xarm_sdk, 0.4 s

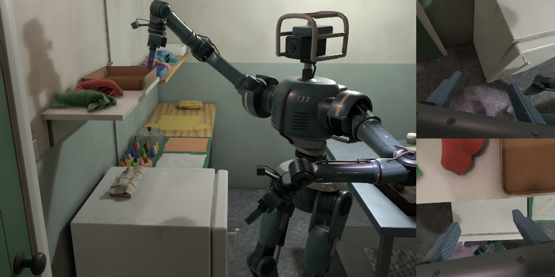R 468 -412 544, 19 -13 -97, -54 -84 1, 85. L 489 205 167, 20 -58 -79, -94 -33 0, 78. Base. Camera 1284 967 773, -59 -74 -32, -78 63 0
right.set_servo_cartesian([467.9, -412.5, 543.6, 179.3, -13.2, -32.3])
right.set_gripper_position(657)
left.set_servo_cartesian([488.8, 204.5, 166.7, 179.9, -38.2, -70.6])
left.set_gripper_position(600)
base.move(0.0, 0.0, 0.0)

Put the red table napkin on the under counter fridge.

right.set_servo_cartesian([513.3, -404.3, 526.0, 178.6, -20.5, -38.0])
right.set_gripper_position(634)
left.set_servo_cartesian([488.8, 204.5, 166.8, 179.9, -38.2, -70.6])
